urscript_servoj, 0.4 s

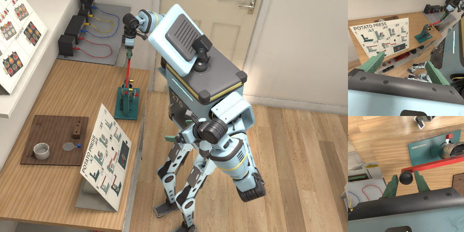R joints 102 134 -72 135 -78 103 -145, 107 -530 243, 1 -1 -100, 54 84 0, 44. L joints 73 67 -11 121 -51 91 -9, 308 254 445, 16 -76 -62, -97 -25 5, 110. Torso joints 504. Base. Camera 974 1062 1533, -44 -57 -70, -84 54 10
servoj([1.7767, 2.3337, -1.2597, 2.3532, -1.3565, 1.7987, -2.5292]) # right
rq_move(154) # right
servoj([1.2785, 1.1623, -0.1869, 2.1115, -0.8929, 1.5900, -0.1540]) # left
rq_move(0) # left
set_torso([0.504])
set_base([0.000, 0.000, 0.0000])

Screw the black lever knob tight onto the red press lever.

servoj([1.7754, 2.3336, -1.2588, 2.3533, -1.3572, 1.7991, -2.5394]) # right
rq_move(163) # right
servoj([1.2794, 1.1625, -0.1872, 2.1117, -0.8928, 1.5899, -0.1533]) # left
